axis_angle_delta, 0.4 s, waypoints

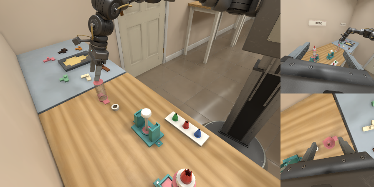R 627 -638 163, 35 -13 -93, -36 -93 0, 71. L 471 136 459, 53 -84 -7, -84 -53 -9, 110. Base. Camera 903 -94 536, -54 -52 -67, -66 75 -6

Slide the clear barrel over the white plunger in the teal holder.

right position: -0.2 -0.1 -5.8; rotation: -0.79 -0.53 -0.32 0.2
left position: 0.0 0.1 0.0
base: 0.0 0.0 0.0
